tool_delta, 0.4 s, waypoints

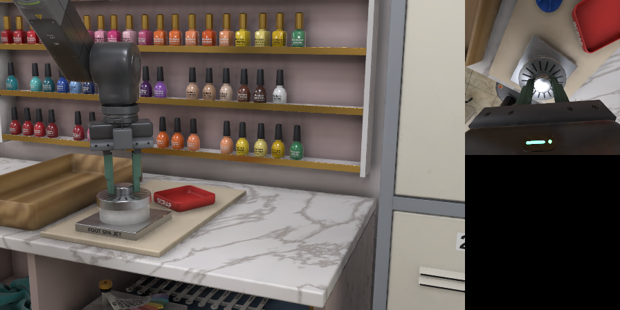R -202 279 998, 0 100 0, 96 0 27, 35. Base. Camera 367, 0 22 98, 100 0 0

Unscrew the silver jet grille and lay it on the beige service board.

R500500500500500399490 B500500500
